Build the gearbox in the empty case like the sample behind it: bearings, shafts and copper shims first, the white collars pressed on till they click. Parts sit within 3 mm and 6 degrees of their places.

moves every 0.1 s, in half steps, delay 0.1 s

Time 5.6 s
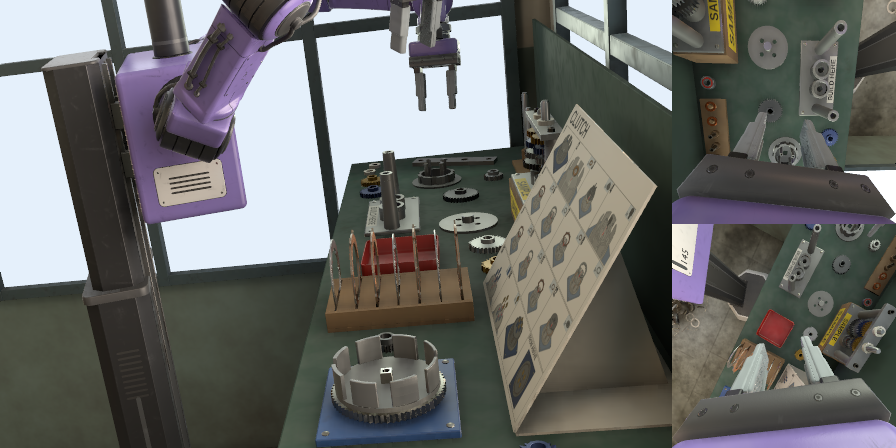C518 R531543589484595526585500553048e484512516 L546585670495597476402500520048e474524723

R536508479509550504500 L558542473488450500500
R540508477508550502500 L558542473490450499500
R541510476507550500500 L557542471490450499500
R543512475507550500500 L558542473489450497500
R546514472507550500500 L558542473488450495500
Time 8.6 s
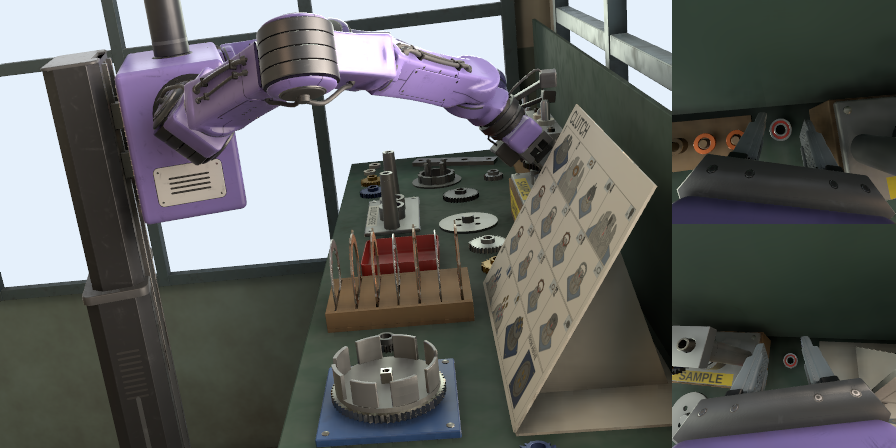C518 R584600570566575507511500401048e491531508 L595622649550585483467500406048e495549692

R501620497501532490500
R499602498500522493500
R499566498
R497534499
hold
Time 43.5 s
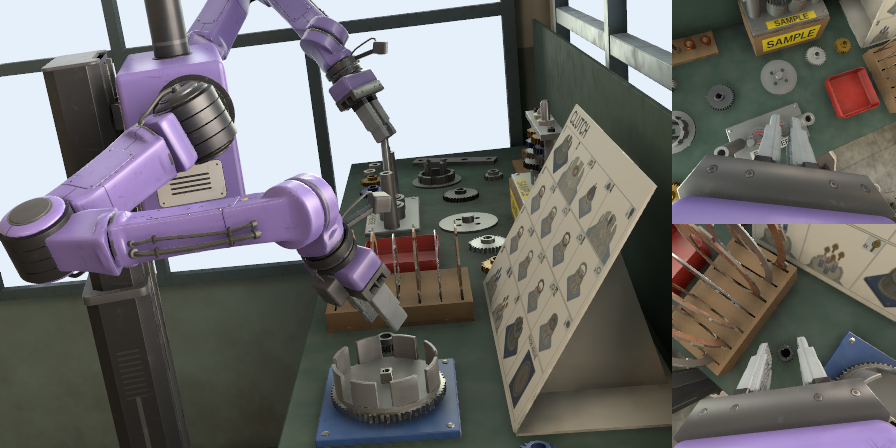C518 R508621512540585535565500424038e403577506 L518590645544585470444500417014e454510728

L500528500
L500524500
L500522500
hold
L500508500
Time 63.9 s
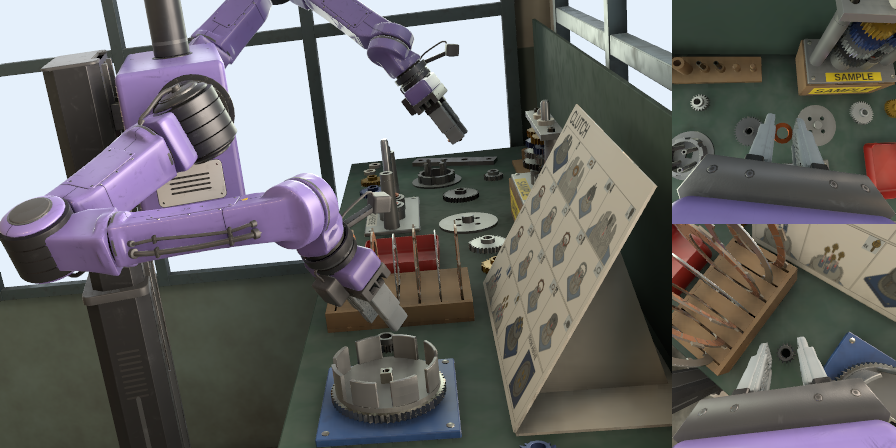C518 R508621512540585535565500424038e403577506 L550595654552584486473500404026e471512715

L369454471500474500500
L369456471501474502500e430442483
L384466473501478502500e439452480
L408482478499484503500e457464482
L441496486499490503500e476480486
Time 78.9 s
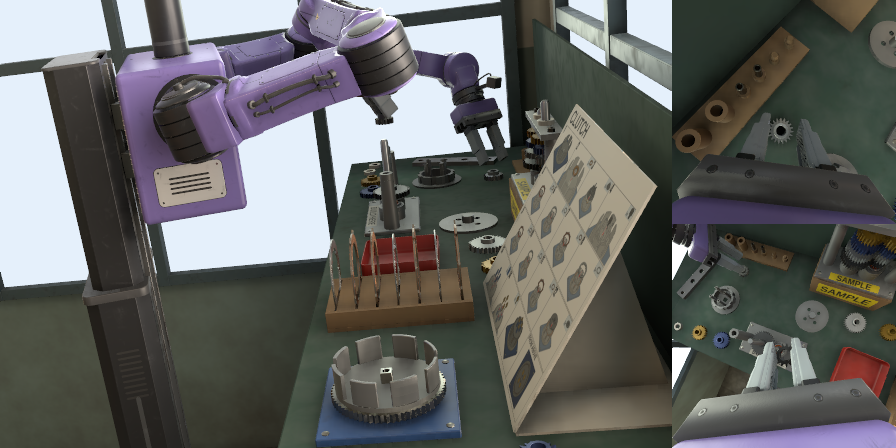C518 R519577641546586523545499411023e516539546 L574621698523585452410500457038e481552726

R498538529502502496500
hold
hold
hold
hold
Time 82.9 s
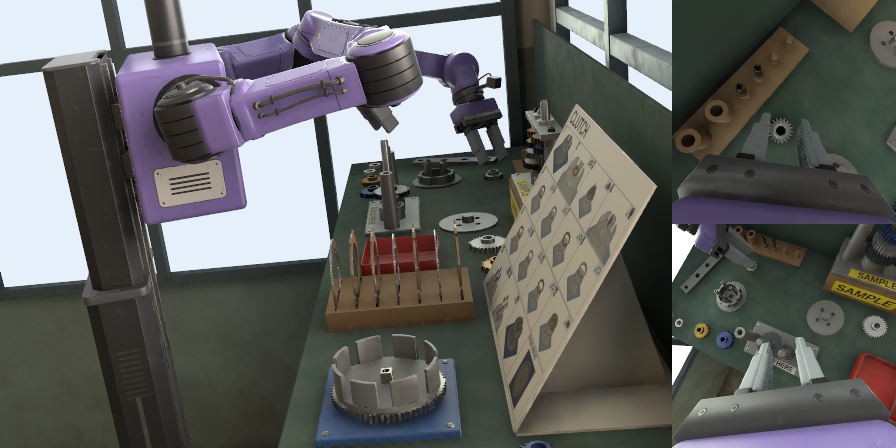C518 R519583645546585525548500412034e518544551 L574621698523585452410500457038e481552726

R591526390498528504500
R588554390500522500500
R581570394501518497500
R575580395500514496500
R572586397500514496500
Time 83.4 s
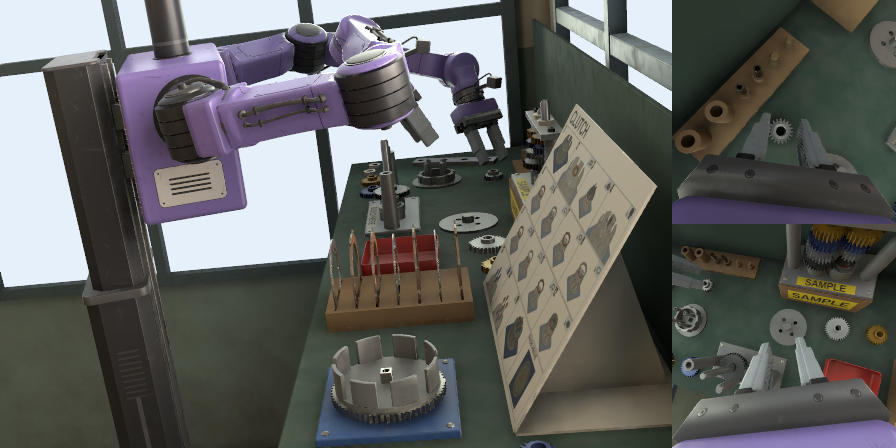C518 R536590623548586517532501405034e513547532 L574621698523585452410500457038e481552726

R570590398500514496500
R567594402501514497500
R566596407501514497500
R560598413499514498500
R548590432499512498500e471540466
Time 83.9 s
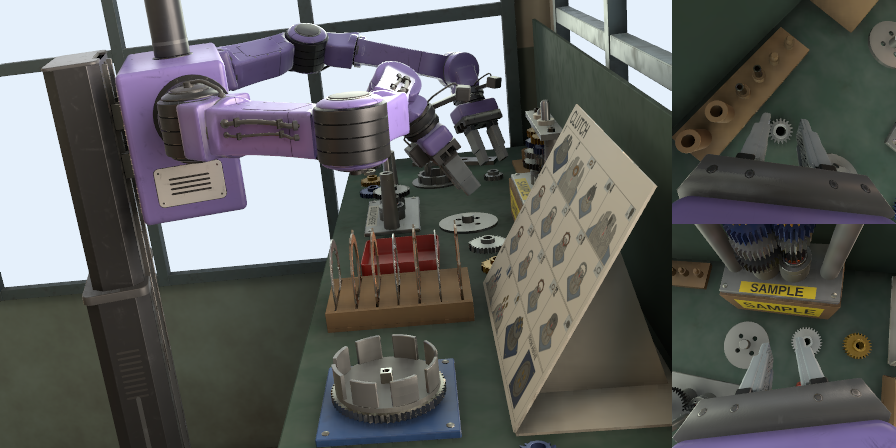C518 R550608603551585513523500403034e504557516 L574621698523585452410500457038e481552726

R532576456
R516550476
hold
R501508497
hold
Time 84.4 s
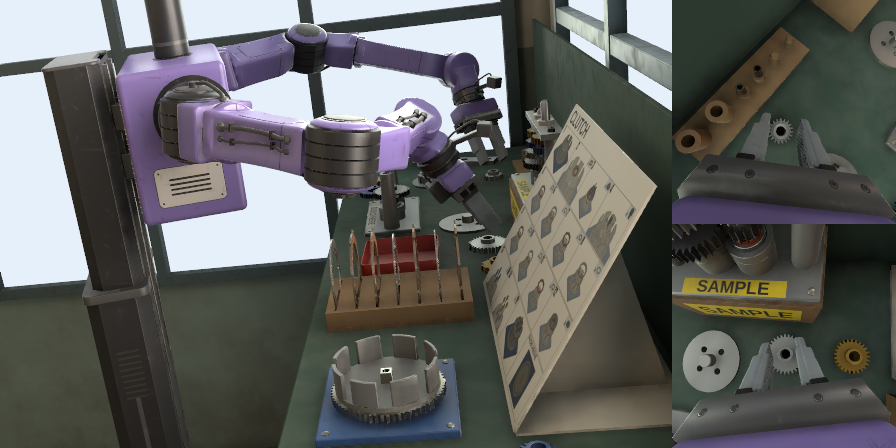C518 R556621596552585510519500402034e500563512 L574621698523585452410500457038e481552726

hold
R499508503500500500504
R500518504
R500526504502502499500
R502528503
R501524502
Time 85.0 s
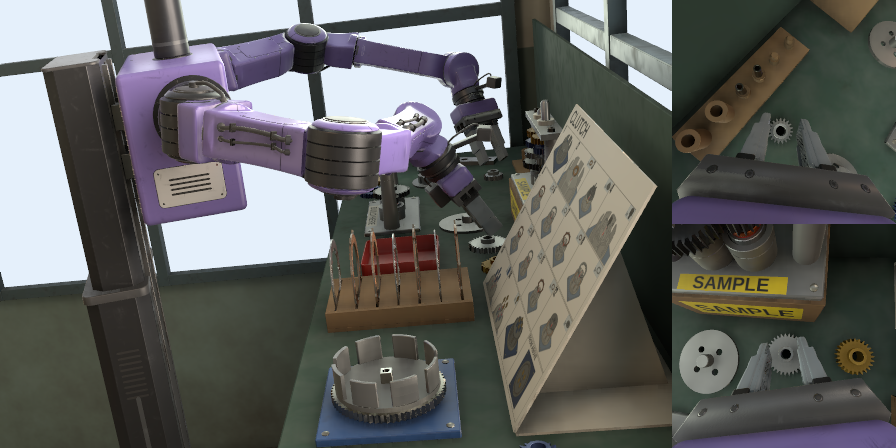C518 R556623596552585510519500402038e501564512 L574621698523585452410500457038e481552726

R500518500
R500510500
hold
R500502500
hold
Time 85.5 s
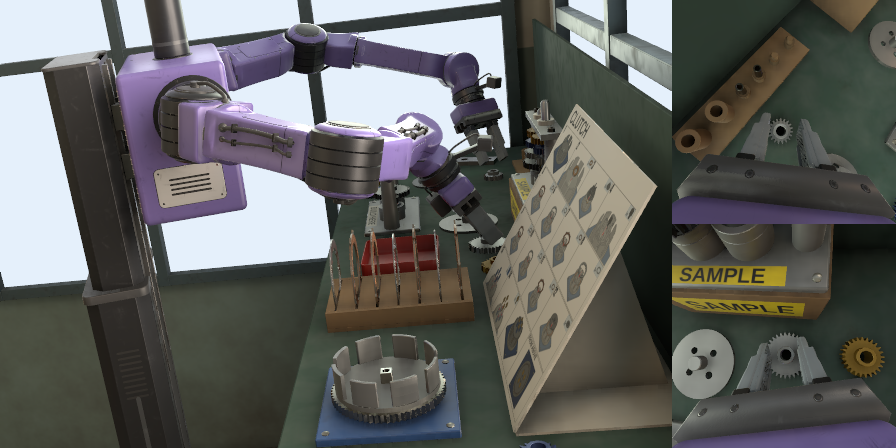C518 R556626596552585510518501402038e501565512 L574621698523585452410500457038e481552726

hold
R500500500500500500462
hold
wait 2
R498480501
R498446504500502500500
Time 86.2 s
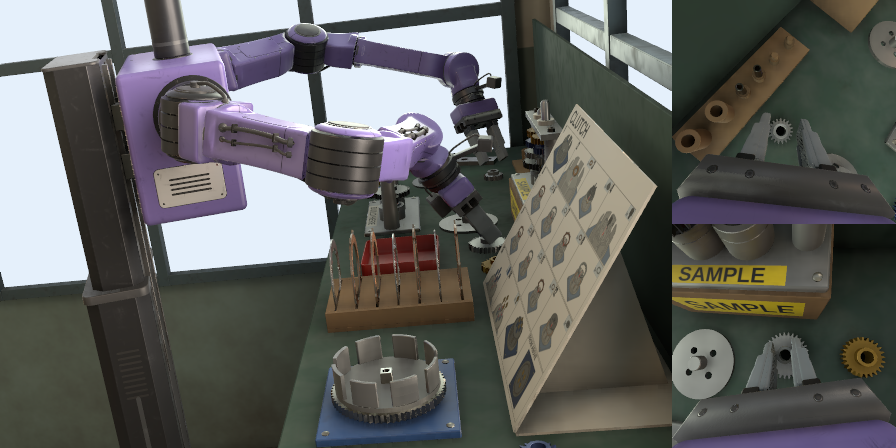C518 R556627596552585510518501402023e501565512 L574621698523585452410500457038e481552726

R490410518500504500500
R473390541500508500500
R456392568499508498500
R447404587499510498500e554460575
R441416600500510500500
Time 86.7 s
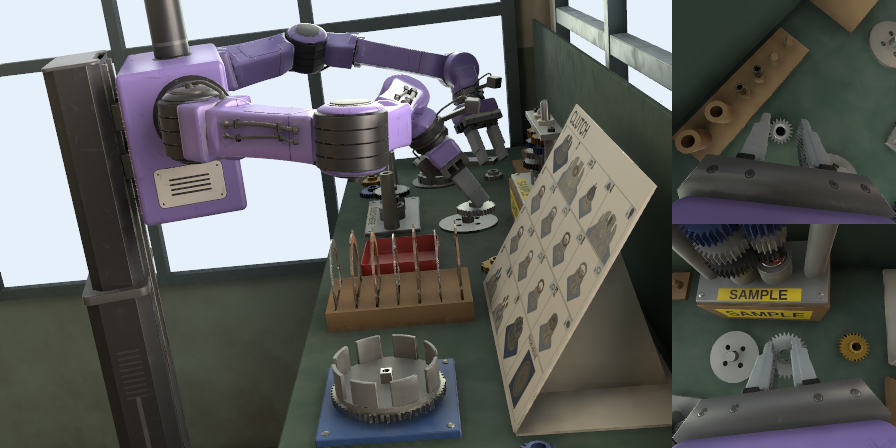C518 R552609603553585508514500401023e504559515 L574621698523585452410500457038e481552726

R438420604500510500500
R437424605500510500500
R434422604500510500500
R434424604500510500500
R434424604500510500500
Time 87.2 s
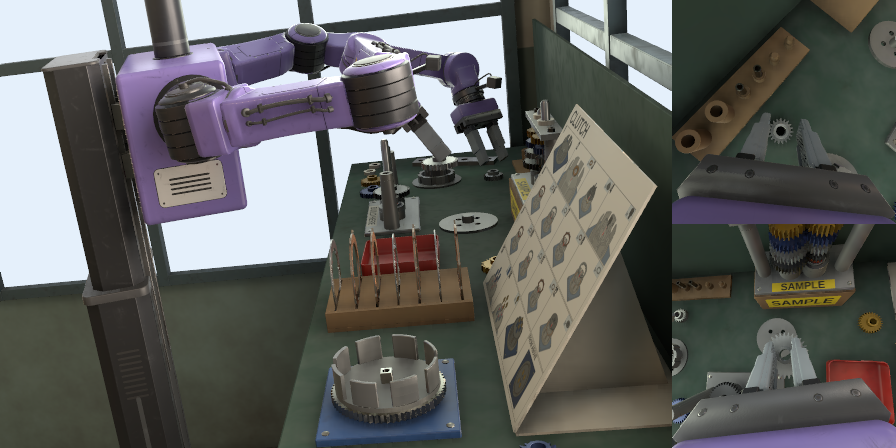C518 R540594624553585504507500400023e515549535 L574621698523585452410500457038e481552726

R437424605500510500500
R437424605500510500500
R437428605502510499500
R433434607502510499500
R439468597502510499500
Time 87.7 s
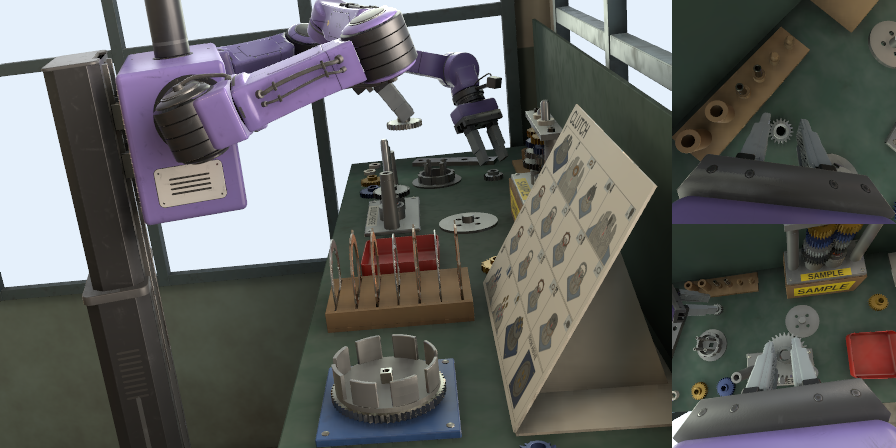C518 R527579645553585499500499400023e517537561 L574621698523585452410500457038e481552726

R451524578501510502500
R468568552501508502500
R485584525501506502500
R495568508502504499500
R499540498
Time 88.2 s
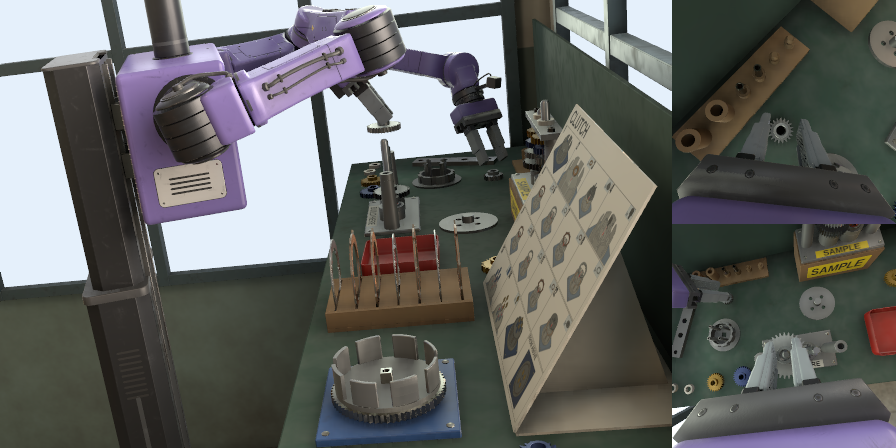C518 R519585658553585496494500400023e514537579 L574621698523585452410500457038e481552726

hold
hold
hold
hold
R501506502 L500508500
R500512504 L501518502
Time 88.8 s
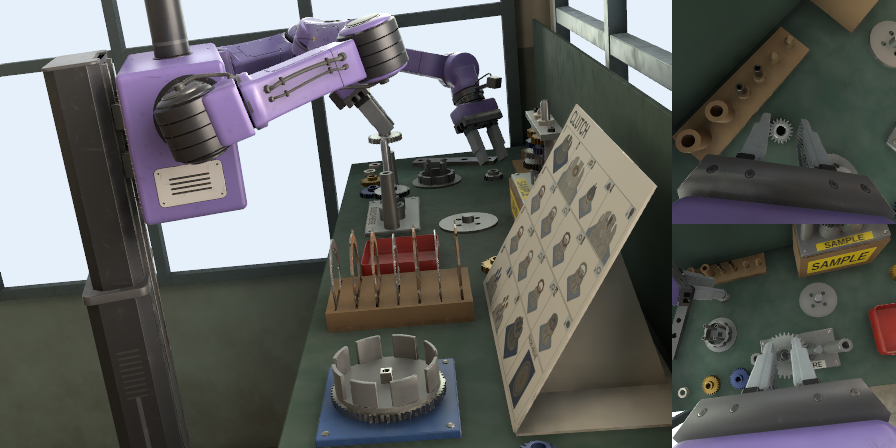C518 R519589658553585496493500400023e515540580 L574621698523585452410500457038e481552726

R500518504 L501526502500498500500
R499522503 L501530502
R500526500 L500526500
R497530499 L499518498
R499546498
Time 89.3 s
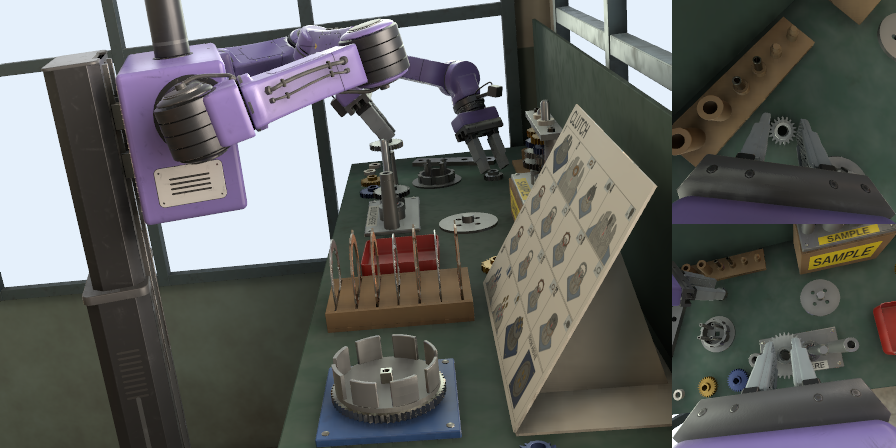C518 R519593659553585496493500400023e515542580 L575626698523585452410500456038e481555726

R497564499 L500504500
R500578500
R500578500e505554504
R500564500
R499544498
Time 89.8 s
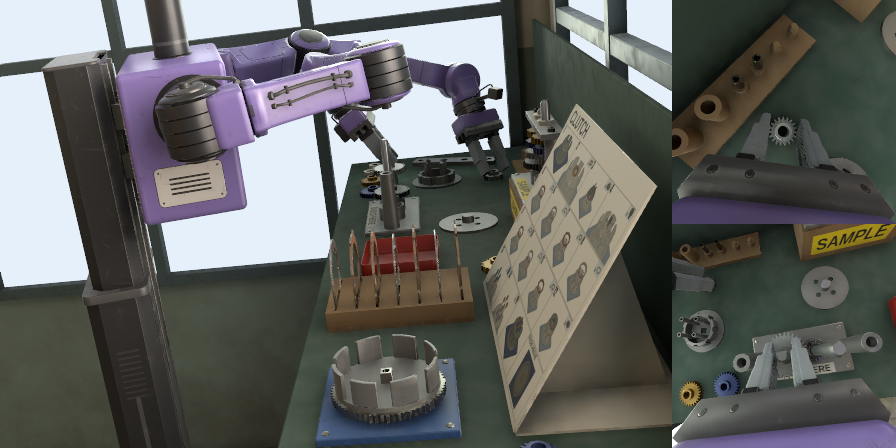C518 R519606659553585496493500400023e516549581 L575627698523585452410500456038e481555725

R499528498
R497520499
hold
R500506500
hold
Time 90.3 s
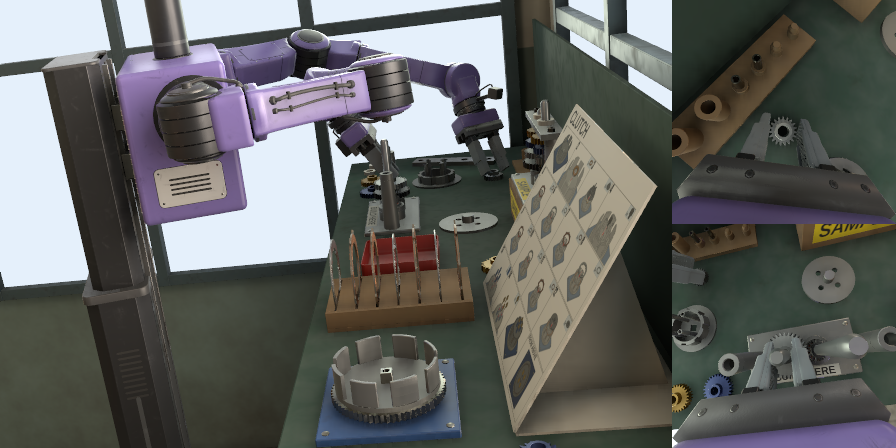C518 R519612659553585496493500400023e516554581 L575627698523585452410500456038e481555725

hold
R500502500500500500515 L500500500500500500462
hold
hold
hold
R500480500 L495484496500504500500
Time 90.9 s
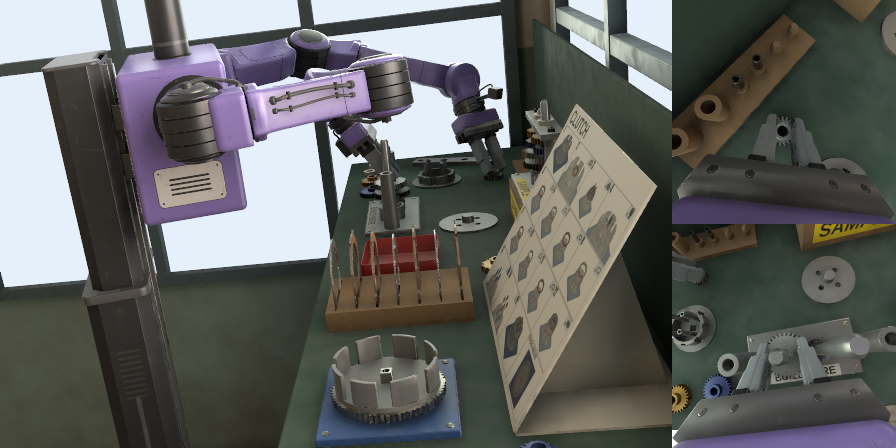C518 R519612659553585496493500400038e516554582 L575626698523585452410500456023e481555725

R500442500 L489458490500508500500
R500400500 L477434477500518500500e487452510
R497370499 L460428461500530500500e486448511
R498358497 L446434448500540500500
R499354494 L438442442500546500500
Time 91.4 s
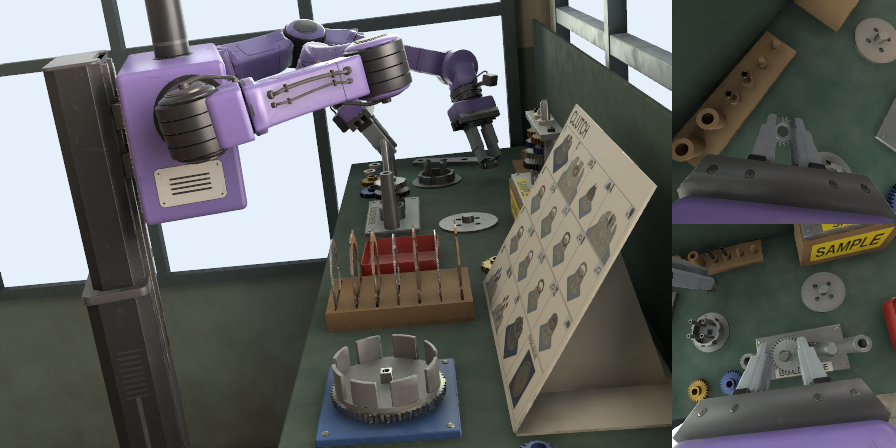C518 R519597659553585497493500400038e516547581 L571617694518585450406500466023e480550727

R506364478 L435446441500548500500
R513382448 L434450439500550500500
R524416411 L431450439498550501500
R532458381 L433450438498550501500
R538492364 L433450438499550503500
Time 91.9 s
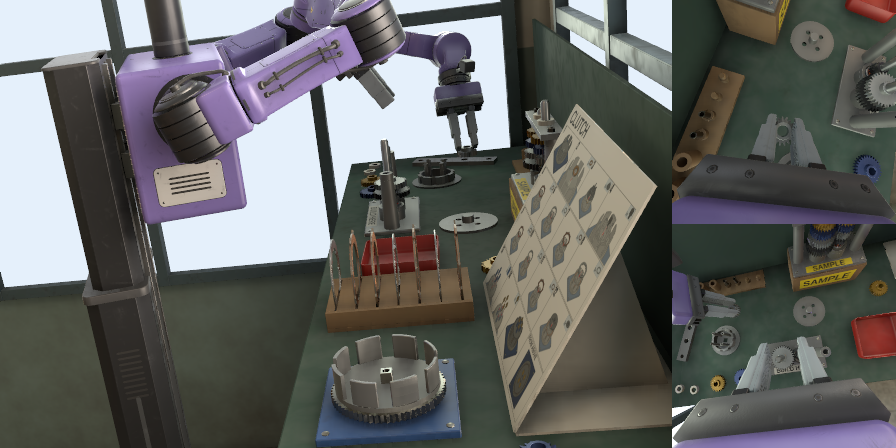C518 R521573650553585497493501400038e514532573 L557607683501585447400501498023e477542729

R539514358 L433450438501548502500
R539520358 L434450439501548502500
R538522357 L432450440500548500500
R538522357 L432450440500550500500
R538524357 L433450442500550500500
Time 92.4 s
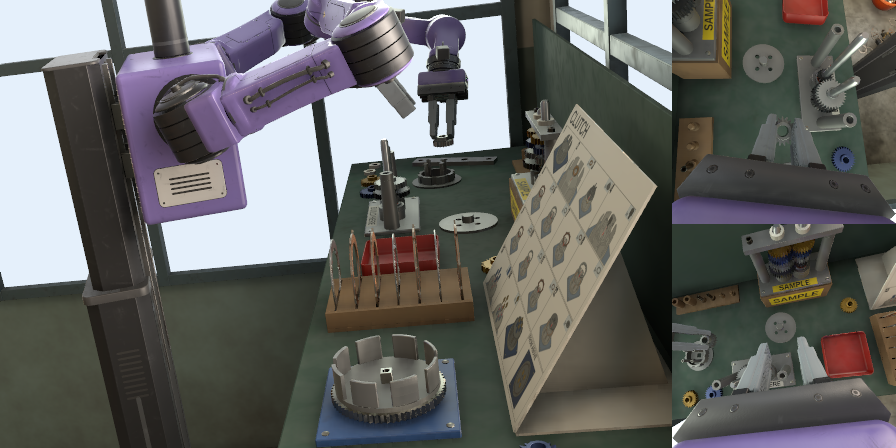C518 R529575622553584497493501400038e514534544 L544597671483585450405500531023e476536728

R538524357e441546356 L433450442500550500500
R538524357e426550360 L433452442498548501500
R536522356 L434452444498548501500
R534520357 L434452444499548503500
R531520356 L434450444501548502500
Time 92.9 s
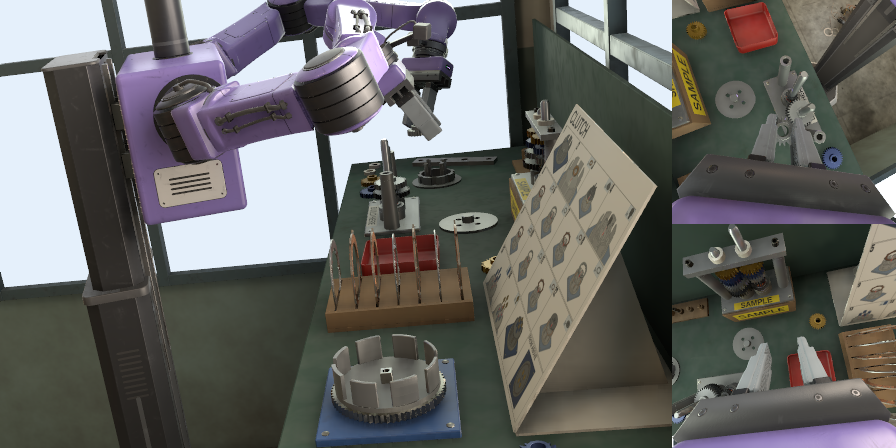C518 R537579593553585497493501400038e502544514 L531588659468585458421500562023e476530724

R528520355 L434452444501548502500
R526520355 L434458444500548500500e506464464
R524520356498502501500 L434468444500548500500
R521520355 L445490454500542500500
R519520356 L464516470500532500500
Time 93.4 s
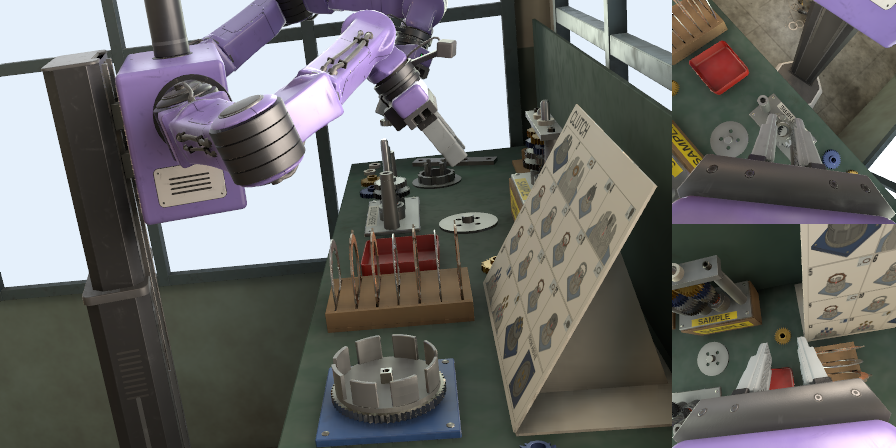C518 R543583564553585497493501400038e477552494 L517579647455585472446500584023e478524717

R517520355 L483530487500520500500
R517520355
R512520356
R509520355
R506520353e418512500
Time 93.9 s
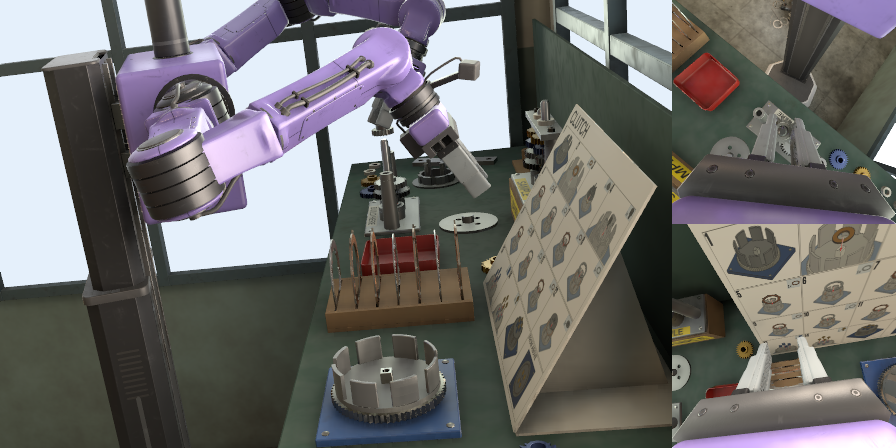C518 R546587535553585497493501400038e453557488 L514583645452585477457500590023e480524714

R504520354e427506502 L500500500
R503520352e438506504
R501520353
R500518354
R495520354
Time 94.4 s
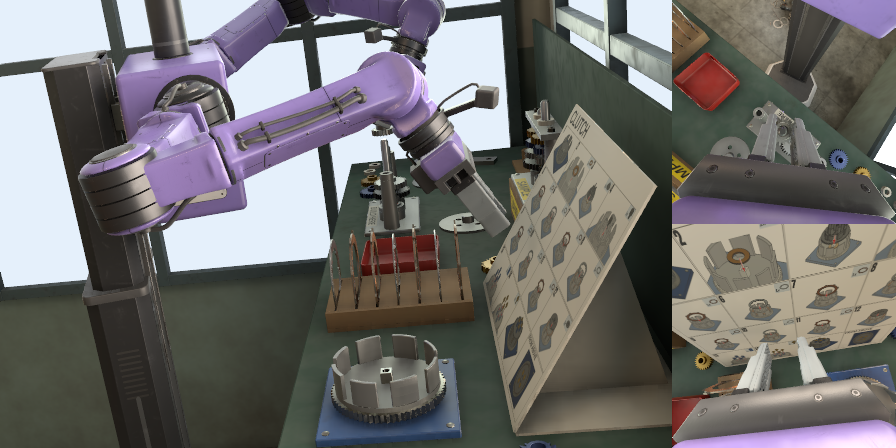C518 R547591505553585497493501400038e438560488 L514583645452585477456500590023e480524714

R495518354
R492520353
R492520353
R492520353
R493520355e517494497
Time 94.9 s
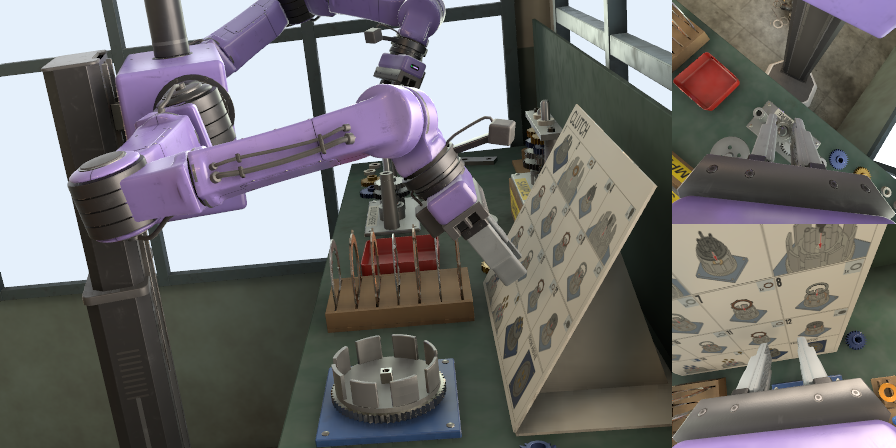C518 R546596475553585497493501400038e434562489 L514583645452585477456500590023e480524714

R493520355
R494526357
R495536361
R495562382
R496590411498500501500
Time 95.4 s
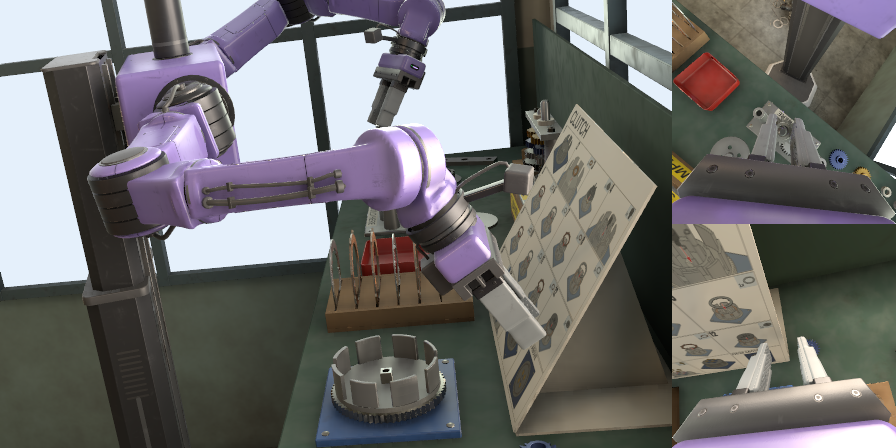C518 R544601446553585497493501400038e441561488 L514583645452585477456500590023e480524714

R498604445
R500600472
R499576491
R500544500
hold
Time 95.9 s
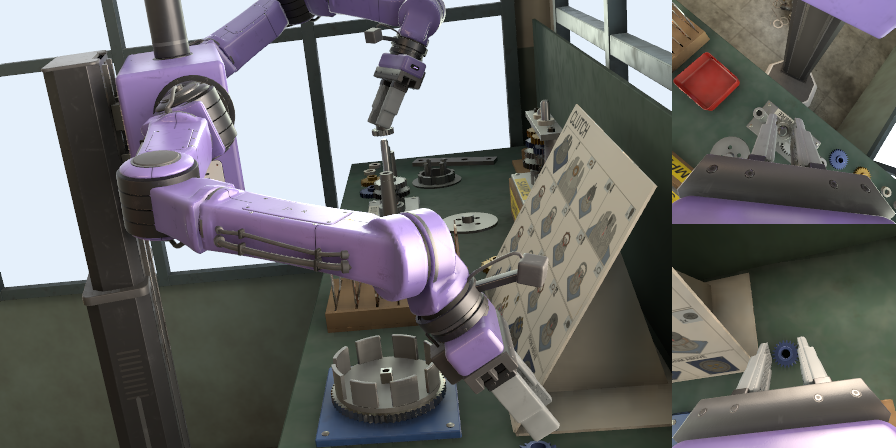C518 R544619436553585497493500400038e448563488 L514583645452585477456500590023e480524714

hold
hold
hold
R503508501 L500502504498516501500
R504518502 L500504507500530500500
R504526502 L500506507500530500500
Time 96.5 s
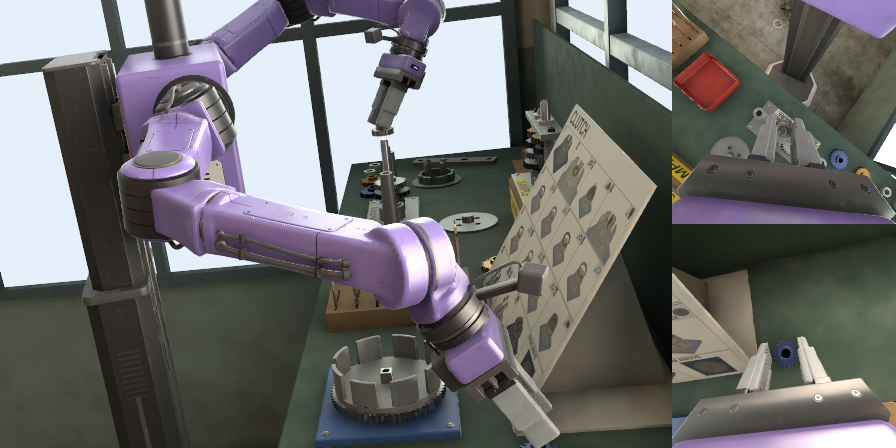C518 R544621437553585496493500400038e448563488 L514583645452585478457500591023e480524714

R503530501 L500510504
R500526500 L499514503
R498518501 L499520503
L499526503
L500534500
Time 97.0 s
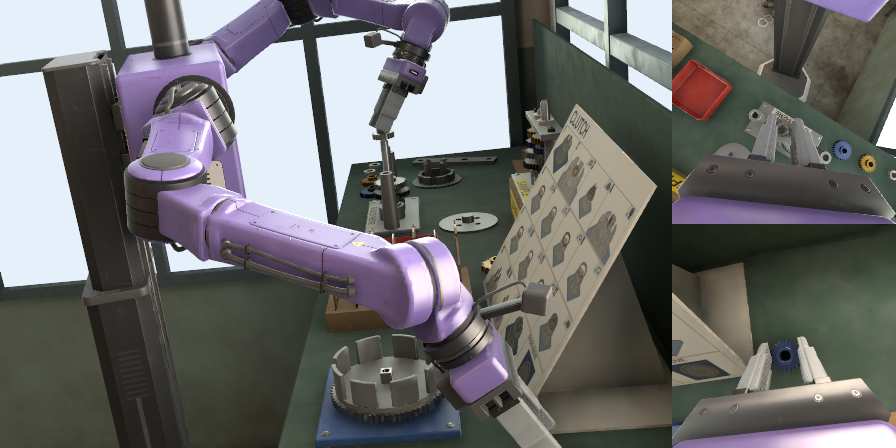C518 R545626437553585496493500400038e449564488 L514585646449585484470500595023e482524711

L499560498
L499588498
R500500500 L500610500
L500614500e523550496
L500590500
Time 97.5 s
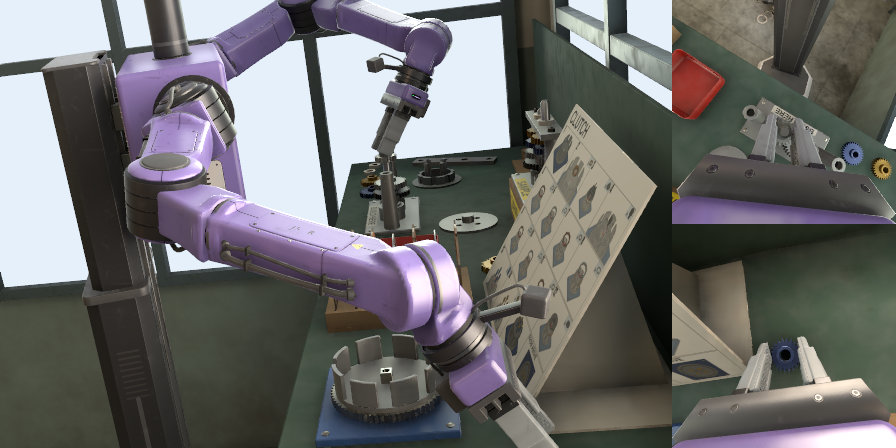C518 R545627437553585496493500400038e449564488 L514598646449585484470500595023e484531712

L500558500
L500532500
L500522500
L500514500
L500508500
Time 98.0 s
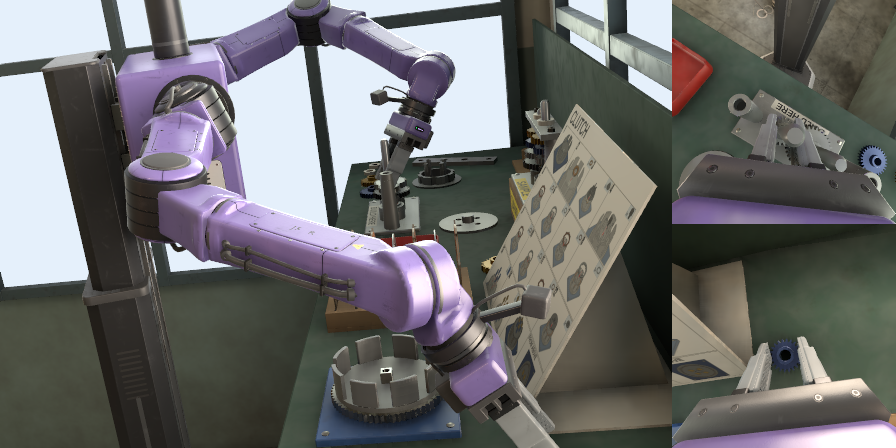C518 R545627437553585496493500400038e449564488 L514611646450585484470500595023e487536711

hold
hold
L500500500
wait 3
R500500500500500500462 L500500500500500500515
hold
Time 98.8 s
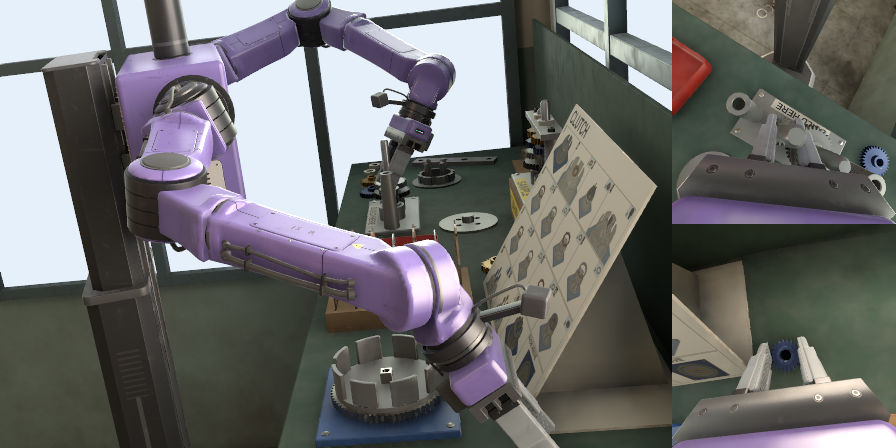C518 R545627437553585496493500400038e449564488 L514612646449585484470500595023e487537711

hold
hold
R500486500 L500486500
R500450500 L500454500
R500410500 L500418500
R498376501 L502388499500496500500
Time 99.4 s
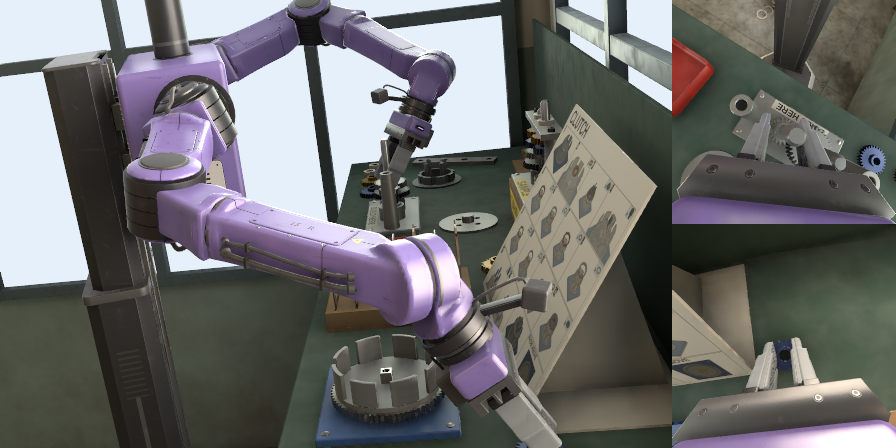C518 R545623437553585496493500400023e449564488 L514609645449585484470500595038e487536711

R498360508 L506376503500490500500
R499358526 L519378517500478500500
R501374553 L525394543501468497500
R504404589 L523422577501460497500
R506436620 L509454606501458497500
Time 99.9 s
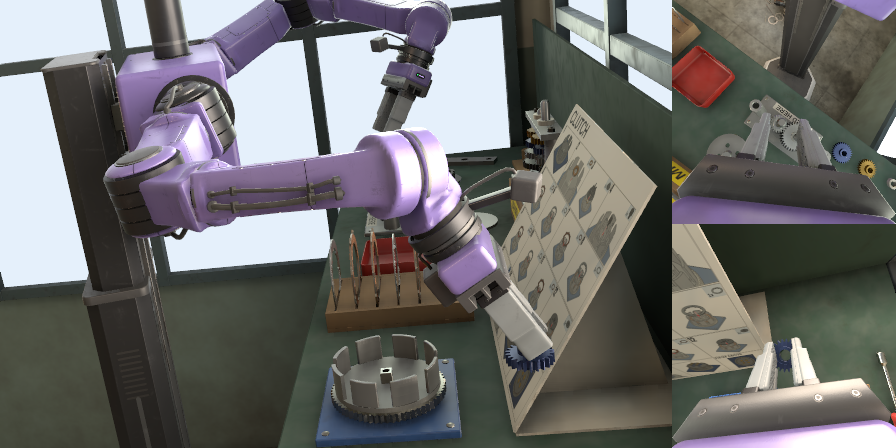C518 R545597441553585496493500400023e445561487 L517585649453585478458500591038e481526714

R505464641e454502504 L493488622501456497500e423500594
R505480650e458502504 L478518624500456500500e415512597
R506490652e465502504 L467546617499456503500
R505492650e479504503 L460566605499456503500
R505492650e489500502 L459580596498456504500
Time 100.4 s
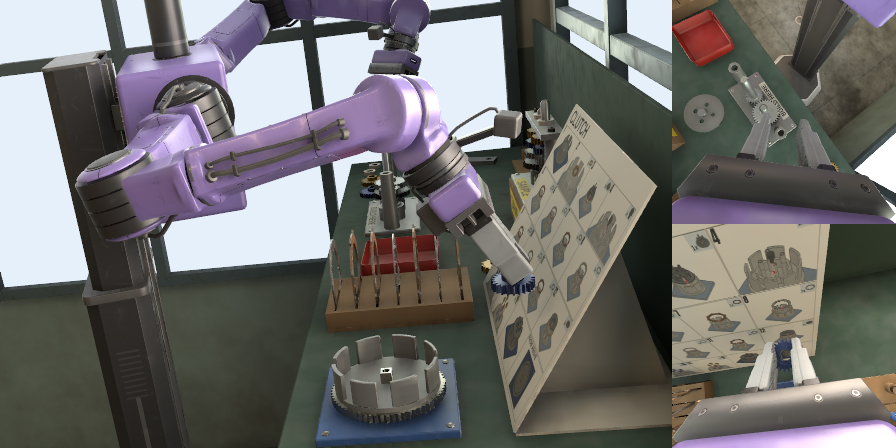C518 R546590469553585496492499400023e437561488 L515586672462586465432500574038e466526732

R506492652 L461592588498456504500
R504492651 L466600580498456504500
R504492651 L475606571498454501500
R501492651 L485608560500456500500
R500492649 L492606549502460499500
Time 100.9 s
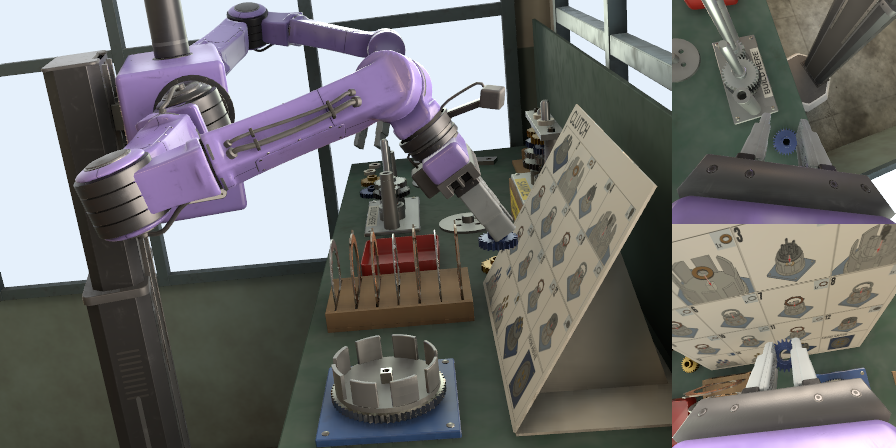C518 R547589499553585496493500400023e437561488 L508605689474584453413500549038e449538747

R497492648 L497592534502470499500
R494492647 L498572520502480499500
R490492648 L501542509
R487490647
R484490646
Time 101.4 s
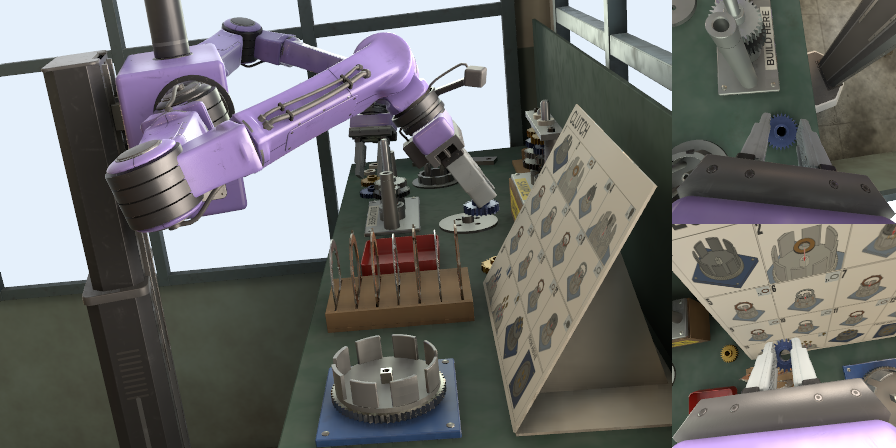C518 R546587529553585496493500400023e446560487 L507620695483585449406500533038e443546750

R482490646
R480492647
R475492647
R473492646
R470490646e631470557
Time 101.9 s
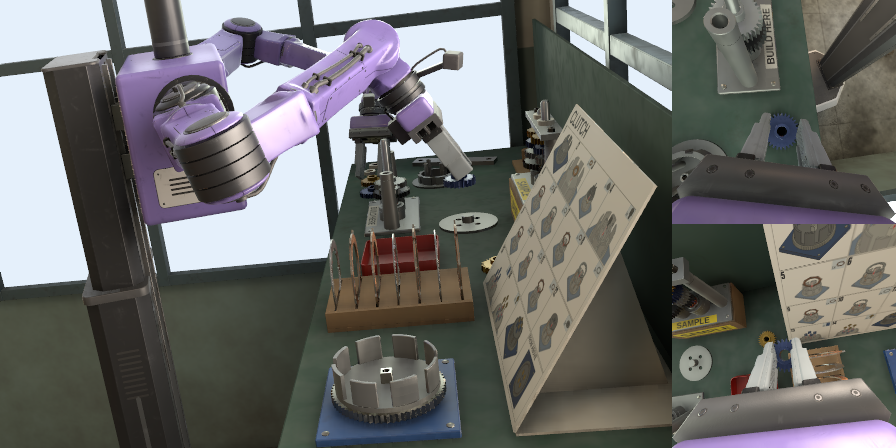C518 R542586559552585496493500400023e467555490 L507621695483585450406500533038e443546750

R467490645e633470572
R464492644502500499500e630470586
R463492642
R462490643
R459490643
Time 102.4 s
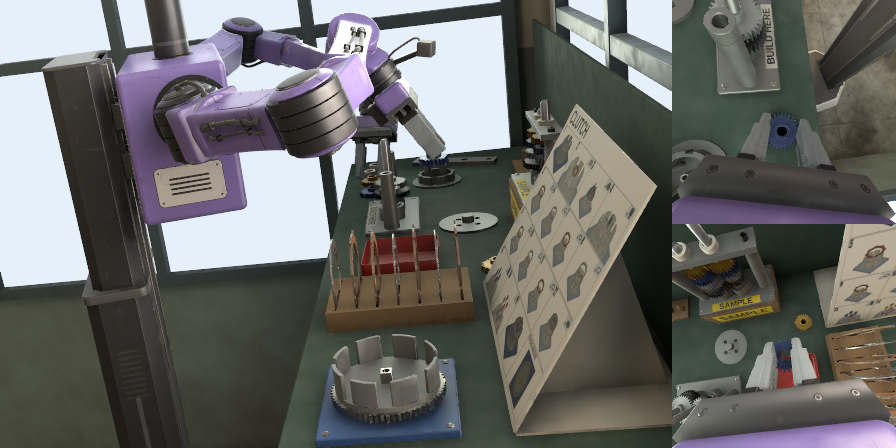C518 R536584588553585496492500400023e493548505 L508621695483585450406500533038e443546750

R457492644
R456492642
R456492642
R456490642
R456490642
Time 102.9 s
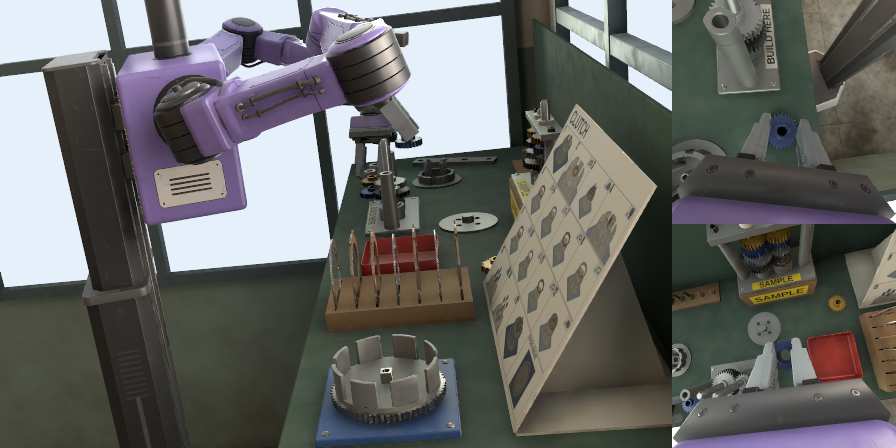C518 R527582617553585495492500400023e512539533 L508621695483585450406500533038e443546750

R457492639
R460496628
R466504604
R477510574
R488510539
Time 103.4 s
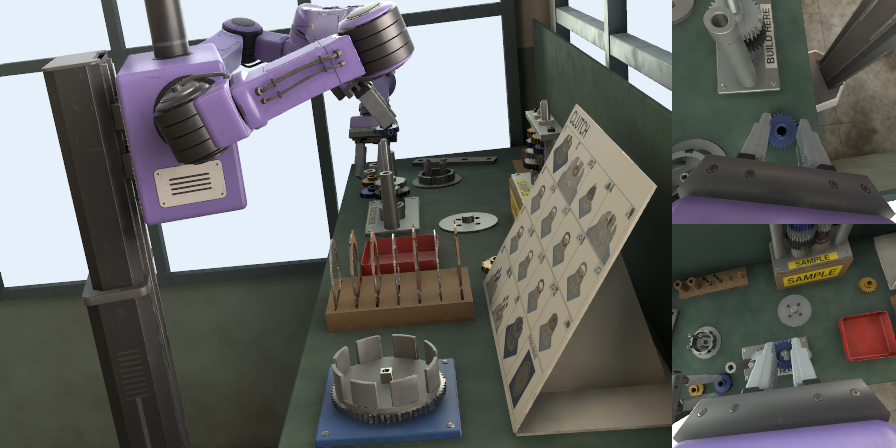C518 R519582642553585495492499400023e516535563 L507621695483585450406500533038e443546750

hold
hold
hold
hold
R498506501 L498508501
R498512504 L499518503
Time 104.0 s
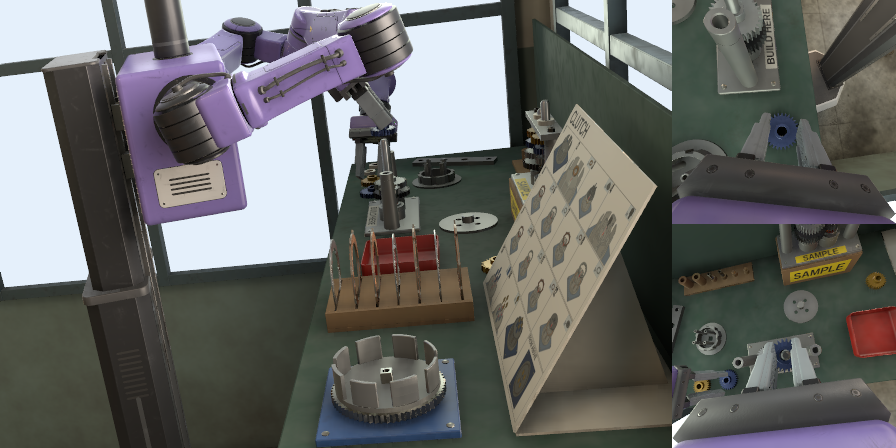C518 R518583646553585496493500400023e516535568 L507621695483585450406500533038e443546750

R498518504 L499526503
R499522503 L500530500
R500526500 L500526500
R499532498 L500520500
R499550498
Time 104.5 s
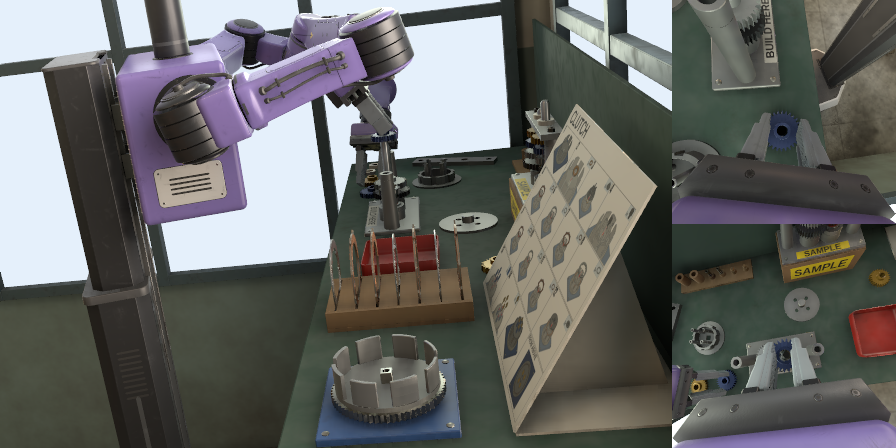C518 R518586646553585496493500400023e516537569 L507625695483585450406500533038e444547750

R500570500
R500586500
R500588500
R499570498
R499548498
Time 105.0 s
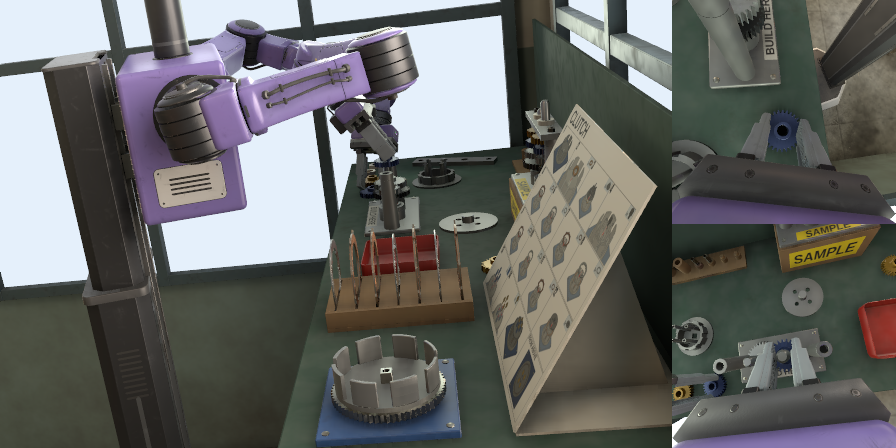C518 R518600646553585496492500400023e518545570 L507627695483585450406500533038e445547750

R497530499
R497522499
R500514500
R500506500
hold
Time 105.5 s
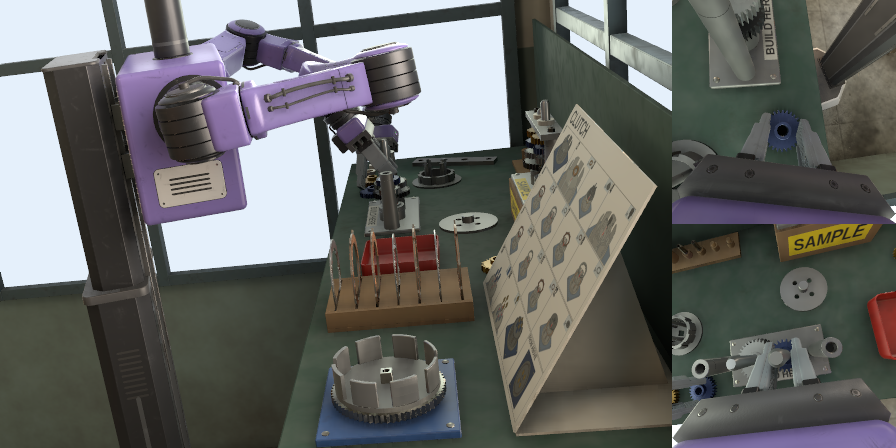C518 R518608646553585496493500400023e518550570 L507627695483585450406500533038e445547750

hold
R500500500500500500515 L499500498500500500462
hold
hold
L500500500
